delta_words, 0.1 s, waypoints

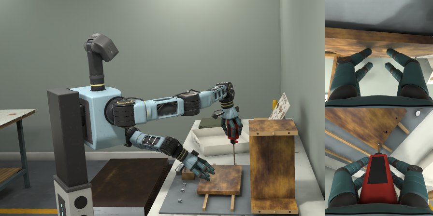R 304 565 2117, 17 98 7, -40 0 91, 35, tips 18 -27 129, 19 24 129, -19 25 130, -19 -24 130. L 167 704 1957, 79 62 -6, 8 0 100, 31, tips 19 24 131, 19 -23 131, -19 -22 131, -19 22 131. Base. Camera 770, -1 20 98, 100 6 0

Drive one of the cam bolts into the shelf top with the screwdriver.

R right 2 down 12 cw 1 close 15t500531486i500456472m500455472r500544473 L right 1 down 10 away 2 tipleft 1 open 11t502503501i500493502m500500500r500500500 B500500500
